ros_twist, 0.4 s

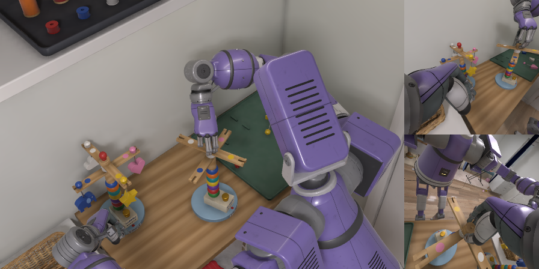R 419 -34 291, 1 1 -100, -71 71 0, 27, tips 15 25 124, 24 66 125, 7 67 125, -10 40 65. L 423 323 267, -25 -43 -87, -87 50 0, 0, tips 21 -44 81, 17 -48 125, 6 -44 74, -10 -40 66. Base. Camera -219 680 1344, 47 -50 -72, -77 -63 -6

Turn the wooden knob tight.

right_twist: {linear: {x: 0.000, y: -0.001, z: -0.002}, angular: {x: 0.02, y: 0.03, z: -1.93}}
right_gripper: {position: 0.010}
right_thumb: {thumb_x: 0.002, thumb_y: 0.016, thumb_z: -0.006}
right_index: {index_x: 0.000, index_y: -0.013, index_z: -0.004}
right_middle: {middle_x: 0.001, middle_y: -0.011, middle_z: -0.004}
right_ring: {ring_x: 0.000, ring_y: 0.000, ring_z: -0.007}
left_twist: {linear: {x: 0.000, y: 0.000, z: 0.000}, angular: {x: 0.00, y: 0.00, z: 0.00}}
left_gripper: {position: 0.000}
left_thumb: {thumb_x: 0.000, thumb_y: 0.000, thumb_z: 0.000}
left_index: {index_x: 0.000, index_y: 0.000, index_z: 0.000}
left_middle: {middle_x: 0.000, middle_y: 0.000, middle_z: 0.000}
left_ring: {ring_x: 0.000, ring_y: 0.000, ring_z: 0.000}
cmd_vel: {linear: {x: 0.000, y: 0.000}, angular: {z: 0.000}}
